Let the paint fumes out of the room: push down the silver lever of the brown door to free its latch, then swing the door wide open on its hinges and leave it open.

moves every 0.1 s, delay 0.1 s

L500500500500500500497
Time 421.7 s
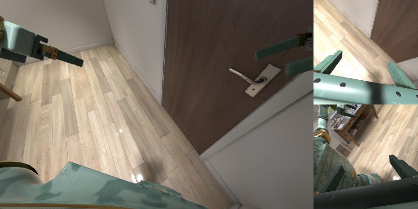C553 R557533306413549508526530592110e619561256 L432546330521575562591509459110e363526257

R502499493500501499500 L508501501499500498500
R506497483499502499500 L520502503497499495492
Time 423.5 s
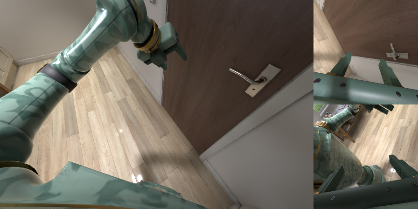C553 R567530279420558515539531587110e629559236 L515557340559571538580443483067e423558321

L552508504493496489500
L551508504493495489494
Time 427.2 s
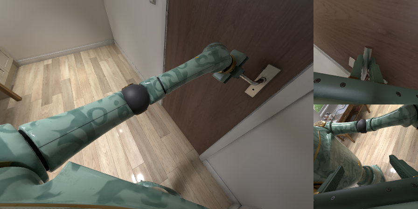C553 R567530279420557515539531587110e629559236 L590578353580552529545415527016e482566307

hold
L500505499496498499500
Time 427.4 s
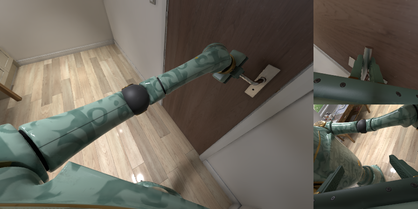C553 R567530279420557515539531587110e629559236 L590578354580551530545415527016e482566307

L500510499492495497500
L501515498489493497500
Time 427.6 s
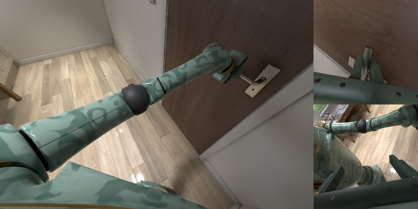C553 R567530279420558515539531587110e629559236 L590578353581551529543415530016e482567307

L501519497486491497500
L502520496485490496500
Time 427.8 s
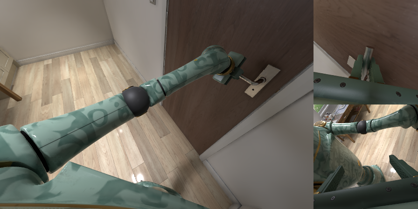C553 R567530279420558515539531587110e629559236 L590580354581550529540415536016e482568306

L503520494485490495500
L503519493484490496500e501507496
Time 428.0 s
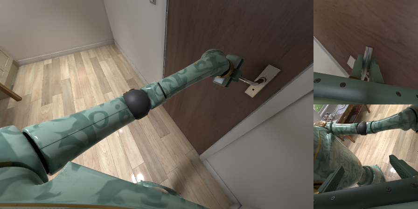C553 R567530279420558515539531587110e629559236 L590582353581551529534419547016e483570305

L504519492484490496500e501506496
L504518490484490496500e504508492
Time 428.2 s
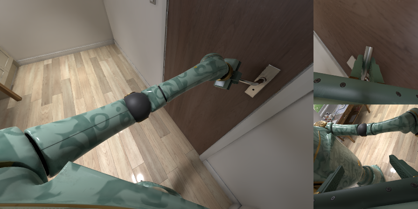C553 R567530279420558515539531587110e629559236 L591586352581551530525424560016e483571304

L504517489485491496500e506511487
L501513490489495498500e503511490
